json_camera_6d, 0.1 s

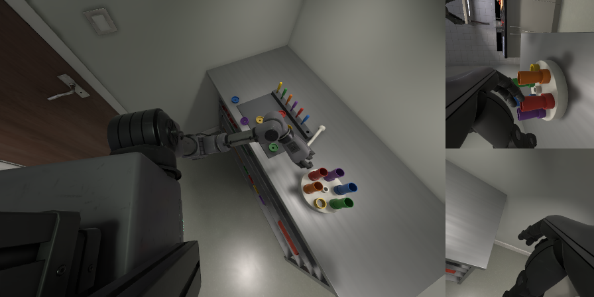R 380 517 197, 0 40 91, 99 -14 6, 96, tips 15 -12 123, 26 105 124, 5 106 125, -16 106 122, -40 102 103. L 347 35 653, 76 18 62, -19 -86 47, 53, tips 15 -12 124, 24 -81 126, 5 -81 125, -11 -40 66, -27 -38 59. Base. Head 81 66. Camera 1617, 0 -41 -91
{"right": {"position": [0.380, 0.517, 0.197], "rotation": [-0.149, -0.904, 0.401, 0.989, -0.136, 0.059], "gripper": 0.096, "thumb": [0.015, -0.012, 0.123], "index": [0.026, 0.105, 0.124], "middle": [0.005, 0.106, 0.125], "ring": [-0.016, 0.106, 0.122], "little": [-0.040, 0.102, 0.103]}, "left": {"position": [0.347, 0.035, 0.653], "rotation": [-0.616, 0.479, 0.625, -0.188, -0.860, 0.475], "gripper": 0.053, "thumb": [0.015, -0.012, 0.124], "index": [0.024, -0.081, 0.126], "middle": [0.005, -0.081, 0.125], "ring": [-0.011, -0.040, 0.066], "little": [-0.027, -0.038, 0.059]}, "base": [0.000, 0.000, 0.000], "head": [1.422, 1.153]}

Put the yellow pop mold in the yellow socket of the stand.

{"right": {"position": [0.380, 0.517, 0.197], "rotation": [-0.149, -0.904, 0.401, 0.989, -0.136, 0.060], "gripper": 0.096, "thumb": [0.015, -0.012, 0.123], "index": [0.026, 0.105, 0.124], "middle": [0.005, 0.106, 0.125], "ring": [-0.016, 0.106, 0.122], "little": [-0.040, 0.102, 0.103]}, "left": {"position": [0.345, 0.012, 0.666], "rotation": [-0.715, 0.477, 0.511, -0.234, -0.852, 0.468], "gripper": 0.053, "thumb": [0.015, -0.013, 0.124], "index": [0.023, -0.081, 0.126], "middle": [0.005, -0.081, 0.125], "ring": [-0.012, -0.040, 0.065], "little": [-0.027, -0.037, 0.059]}, "base": [0.000, 0.000, 0.000], "head": [1.422, 1.153]}
